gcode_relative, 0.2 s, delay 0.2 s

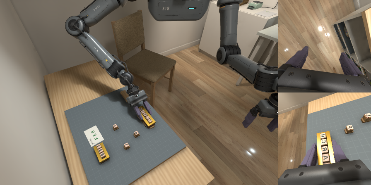R 468 -185 55, 63 44 -64, 51 -85 -9, 44. L 593 287 134, 8 -10 -99, -13 -99 9, 94. Base. Camera 972 -208 710, -71 -1 -70, 0 100 -2

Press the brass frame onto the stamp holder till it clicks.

T1 G91 G1 X0.0 Y0.4 Z-2.6 A-1.3 B-1.8 C0.1 S34.4
